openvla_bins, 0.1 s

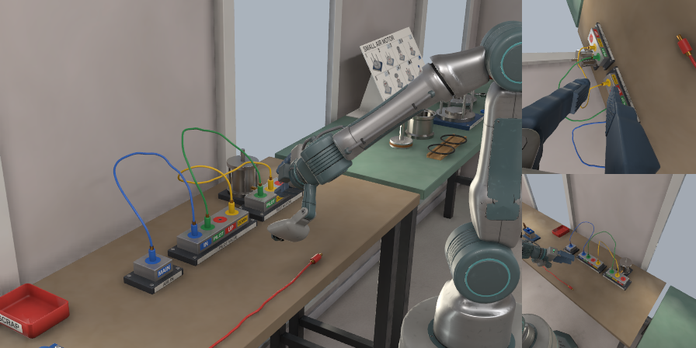R 48 33 1548, -30 25 92, -9 95 -29, 32. Camera 1664, 0 -92 -39

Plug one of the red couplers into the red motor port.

133 130 127 110 137 148 90
